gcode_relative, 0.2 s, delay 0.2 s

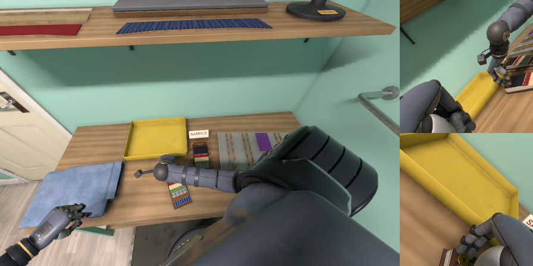R 481 -151 47, 0 0 -100, 85 -53 0, 14, tips 15 32 124, 24 60 125, 6 62 126, -10 43 56, -22 42 51. L 452 177 190, 18 -46 -87, -30 81 -50, 0, tips 21 -44 80, 18 -48 125, 6 -44 75, -10 -40 66, -22 -38 60. Base. Head -42 52. Camera 107 -49 795, 46 -41 -79, -67 -74 0

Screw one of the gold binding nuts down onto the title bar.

T1 G91 G1 X0.4 Y-0.8 Z2.5 A-0.2 B0.0 C20.9 S29.0
T1 M100 (thumb) -0.2 -6.6 0.0
T1 M100 (index) -0.1 7.1 0.0
T1 M100 (middle) 0.0 6.9 -1.0
T1 M100 (ring) 0.1 -1.2 2.1
T1 M100 (little) -0.3 -1.0 1.1
